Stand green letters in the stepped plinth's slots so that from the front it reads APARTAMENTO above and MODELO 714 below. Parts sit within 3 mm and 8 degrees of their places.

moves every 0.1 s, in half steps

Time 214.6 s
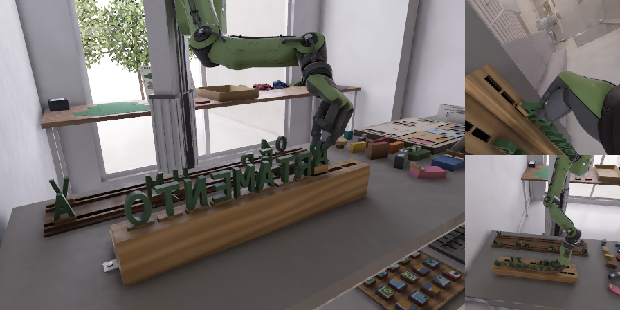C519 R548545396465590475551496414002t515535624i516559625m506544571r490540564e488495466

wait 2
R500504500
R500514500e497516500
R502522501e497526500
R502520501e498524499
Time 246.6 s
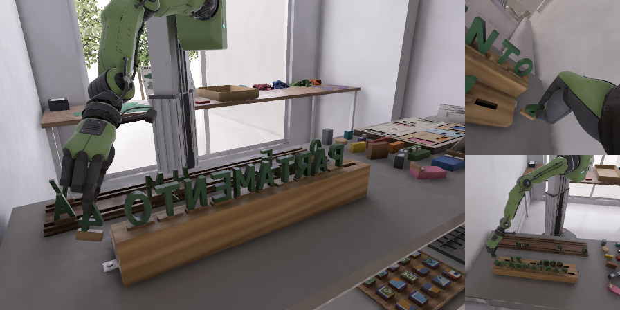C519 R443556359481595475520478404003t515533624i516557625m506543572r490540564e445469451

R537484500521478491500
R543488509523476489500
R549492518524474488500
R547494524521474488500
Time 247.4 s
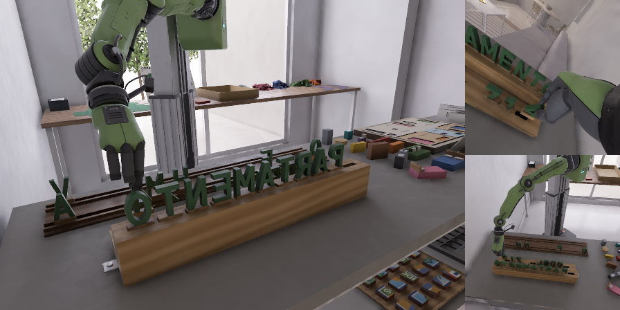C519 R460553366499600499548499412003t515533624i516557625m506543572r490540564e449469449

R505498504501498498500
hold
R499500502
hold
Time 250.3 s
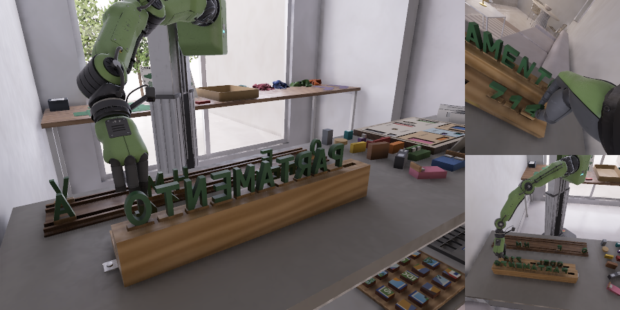C519 R461559367503600500547499412003t515533624i516557625m506543572r490540564e448476450

R500522500e500520500
hold
hold
hold
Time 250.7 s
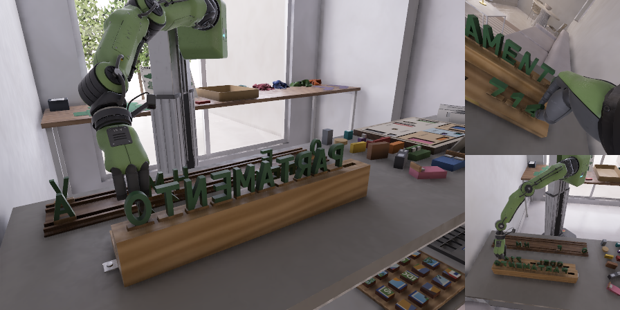C519 R461562366503600500547499412003t515533624i516557625m506543572r490540564e448478450

hold
hold
Rt500501500i500499500
Rt500499500i500501500
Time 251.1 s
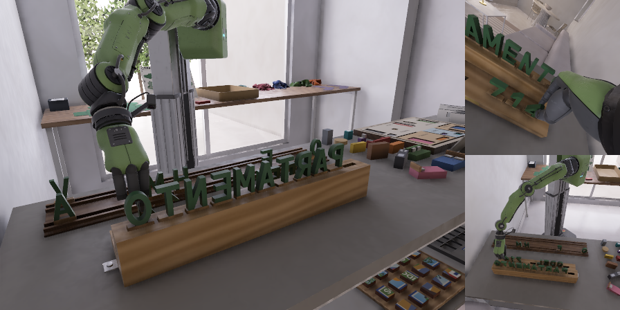C519 R461562366503600500547499412003t515532624i516557626m506543572r490540564e448478450

Rt500498500i500502500
Rt500497500i500503500
Rt500496500i499504500
Rt500494500i499509500m500500501r500500501
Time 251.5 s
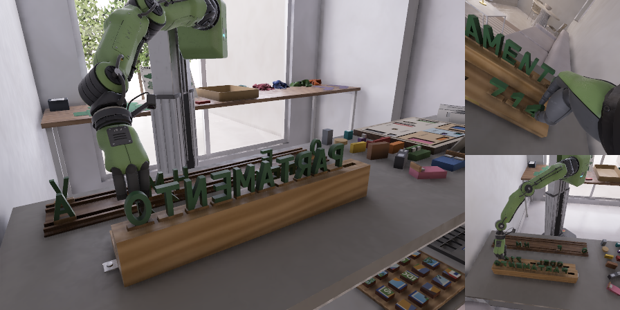C519 R461562366503600500547499412008t515528624i516560625m506543572r490540564e448478450

Rt500497500m500500502r500500502
hold
hold
Rm500500501
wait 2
R500498500
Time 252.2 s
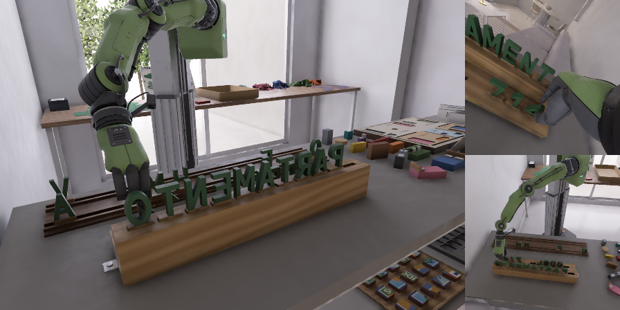C519 R461562366503600500547499412014t515526624i515567626m506544574r490540565e448478450

R500490500e500490500
R500474500e500474500
R502458501e501460498
R500448503e503452500
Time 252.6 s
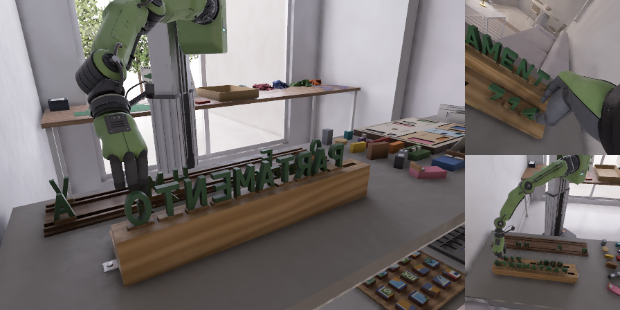C519 R461557366503600500547499412014t515526624i515567626m506544574r490540565e448473450

R500446503e503452500
R500448503e503454500
R500452503e501454498
R499454504r500500501e500456500
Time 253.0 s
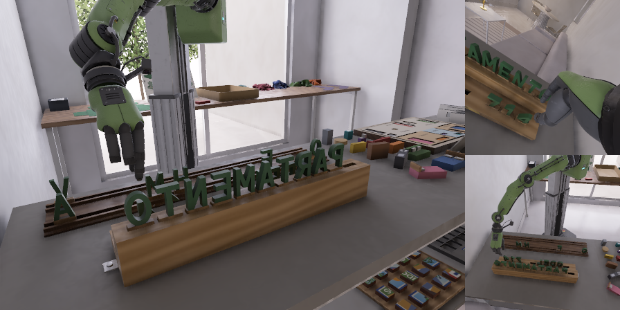C519 R461544366503600501548500412014t515526624i515567626m506544574r490540566e449463449

R499458504e500458500
R499468504e496462502
R500484503
hold
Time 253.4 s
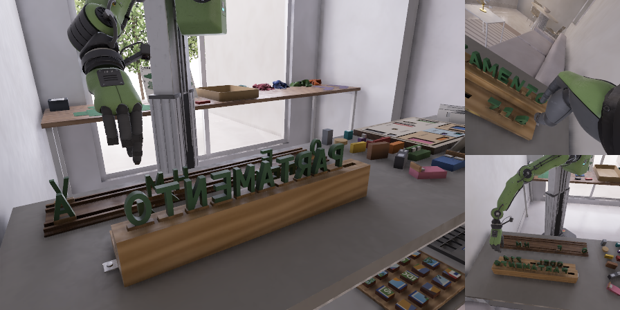C519 R461539367503600500547499412014t515526624i515567626m506544574r490540566e448455450

hold
hold
hold
R470510510499498504500
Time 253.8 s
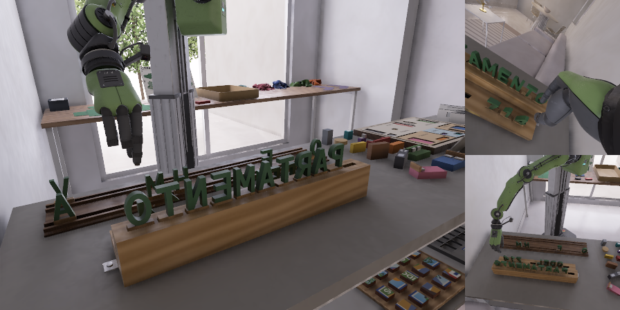C519 R461539367502600500548499412014t515526624i515567626m506544574r490540566e448456450

R437522521501498508500
R416530527500498510500
R412530529499496512500
R410532531499496512500
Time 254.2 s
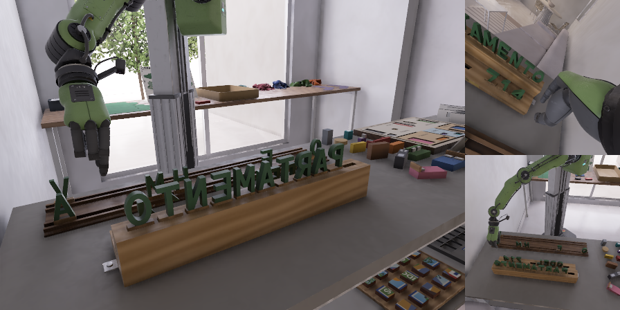C519 R445545371496600500549503413014t515526624i515567626m506544574r490540566e442460453

R411530534499496512500
R412532535498496513500
R415534535495498514500
R425536532493500512500
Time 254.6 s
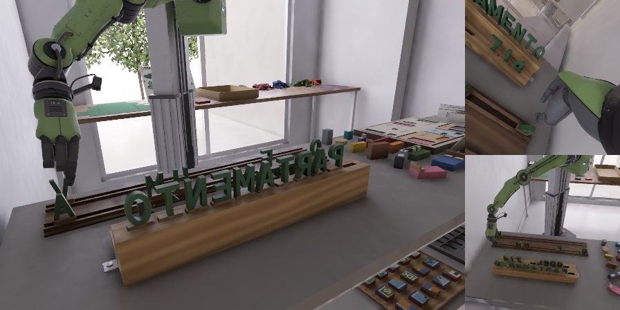C519 R423553379485599497551505414014t515526624i515567626m506544574r490540566e435466458

R440536528493500512500
R464538518490500510500
R486540509490502507500
R496536505489504505500
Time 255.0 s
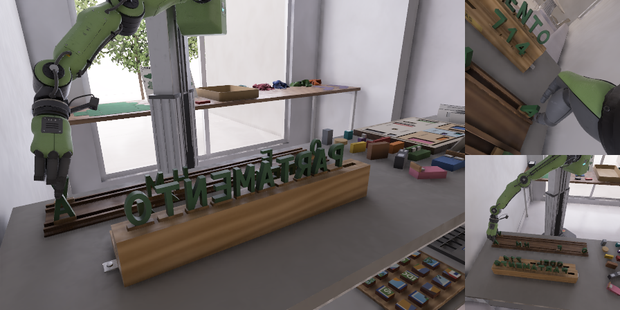C519 R416562382479597491550503413014t515526624i515567626m506544574r490540566e433473463

R500528503490502503500
R502516501
R502504501499500502500
hold
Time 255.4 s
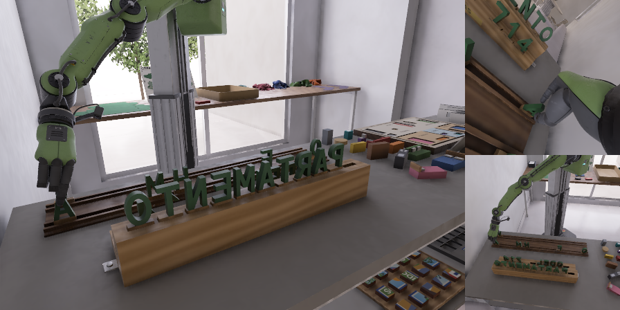C519 R416565382478597488549500413014t515526624i515567626m506544574r490540566e434477464

hold
R500500500t500504500i500495500
hold
Rt500504500i500494500
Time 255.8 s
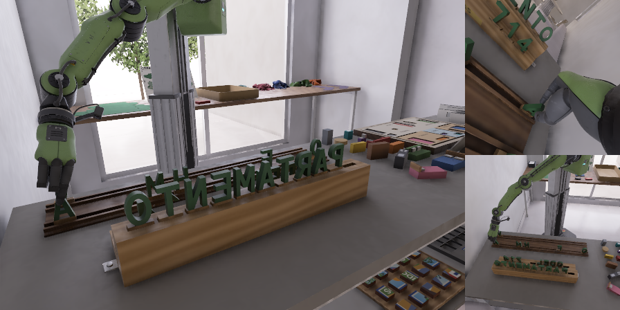C519 R416565382477597488549500413010t515529624i515564626m506544574r490540566e434477464

Rt500504500i500494500
Rt500504500i500494500
Rt500504500i501494500
Rt500504500i501494500
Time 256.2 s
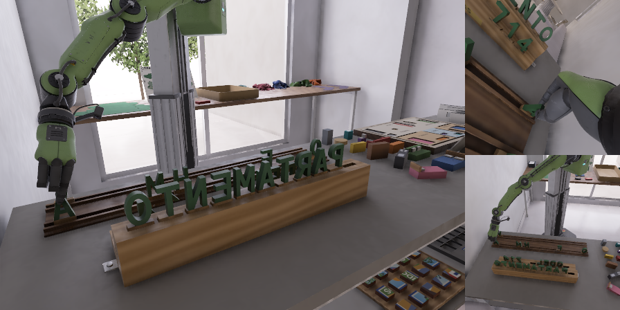C519 R416565382477597488549500413002t515533624i516557626m506544574r490540566e434477464

Rt501501500i501497499m500500499r500500499
Rm500500498r500500498
hold
Rt500502499i500498499m500500498r500500498
